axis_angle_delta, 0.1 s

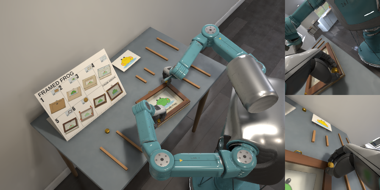R 517 -229 48, 0 1 -100, 56 -83 -1, 17, tips 16 31 124, 24 63 125, 6 63 125. L 488 36 49, 0 0 -100, 44 90 0, 18, tips 16 -30 124, 24 -62 125, 6 -64 125. Base. Camera 320 742 1234, 20 -56 -80, -94 -33 -1

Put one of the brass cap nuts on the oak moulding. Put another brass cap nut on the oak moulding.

right position: 0.0 0.0 0.0; rotation: -0.04 0.02 -1.00 17.5; gripper: 0.3; thumb: 0.1 0.5 -0.1; index: 0.0 -0.2 0.0; middle: 0.0 -0.3 -0.1
left position: -0.1 0.0 0.0; rotation: 0.00 0.00 -1.00 17.5; gripper: 0.3; thumb: 0.0 -1.1 -0.2; index: -0.1 0.4 -0.1; middle: 0.0 0.5 -0.1
base: 0.0 0.0 0.0
